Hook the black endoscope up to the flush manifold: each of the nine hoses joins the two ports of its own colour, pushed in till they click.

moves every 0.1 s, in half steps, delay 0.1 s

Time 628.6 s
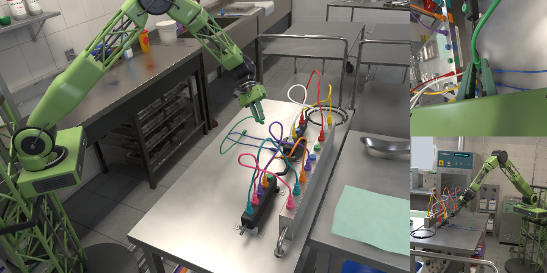C532 R540672528520568429421553529013e453542552

R489512372478484539500
R489514374478486539500
R489514374480486540500
R491512376482486540500
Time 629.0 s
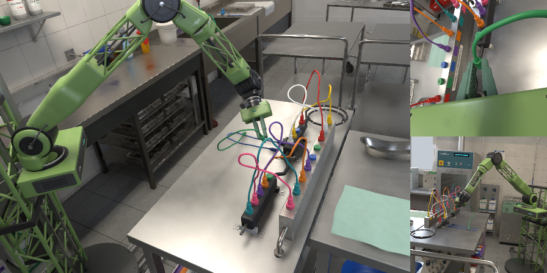C532 R538675501510560421406531512013e460546539

R494514382484488538500
R495520396485490534500
R502522421489494525500
R505522447493496515500
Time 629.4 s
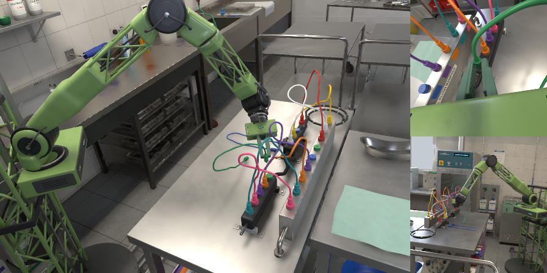C532 R536679476501553415400505501013e466552525

R507520473497498506500
R507512489
R504506498500500500500
hold
